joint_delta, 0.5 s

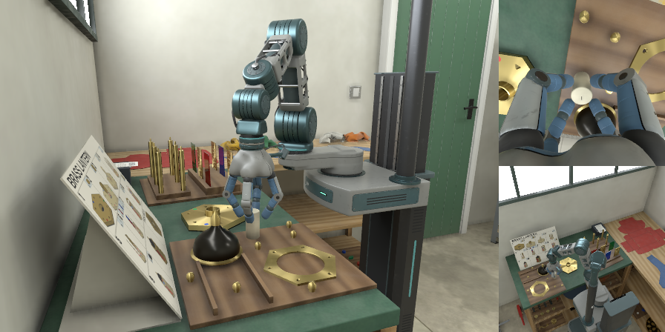R joints 3 -50 12 120 0 48 -13, 446 231 78, 0 0 -100, 50 87 0, 43, tips 0 -31 157, 31 0 157, 0 31 157, -31 0 157. Torso joints 584. Base. Camera 693 1013 394, -28 -93 -24, -96 30 -1

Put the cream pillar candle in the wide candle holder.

R502498502506500488500487t500504499i492500499m500492499r508500499 B500500500
